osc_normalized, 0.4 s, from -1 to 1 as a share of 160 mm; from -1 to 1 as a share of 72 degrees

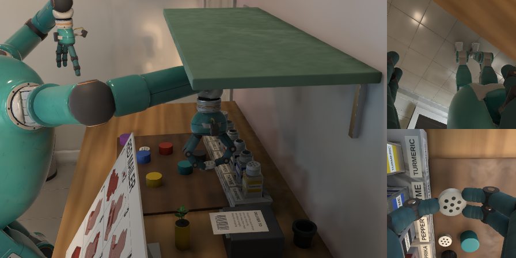R 364 -573 97, -7 -12 -99, -90 43 1, 24, tips 0 -22 128, 12 20 131, -12 20 131. L 321 197 195, 0 1 -100, 0 -100 -1, 126, tips 0 75 145, 12 -74 147, -12 -74 147. Base. Camera -250 -1317 617, 55 73 -40, 80 -60 0

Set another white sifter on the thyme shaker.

[0.055, -0.041, 0.055, -0.037, 0.007, 0.454, 0.86, 0.000, 0.000, 0.000, 0.000, 0.000, 0.000, 0.000, 0.000, 0.000, 0.000, 0.000, 0.000, 0.000, 0.000, 0.000, -1.00, 0.000, 0.000, 0.000, 0.000, 0.000, 0.000, 0.000, 0.000, 0.000, 0.000, 0.000, 0.000]
